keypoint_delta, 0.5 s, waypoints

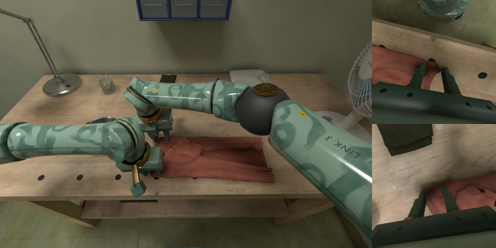R -88 483 336, 13 99 2, 99 -13 0, 37. L -103 477 210, 13 99 10, -99 13 0, 38. Base. Head 0 50. Camera 1379, 0 77 64, 100 0 0

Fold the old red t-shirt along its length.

R501503500504499500495500500 L501504500 B500500500
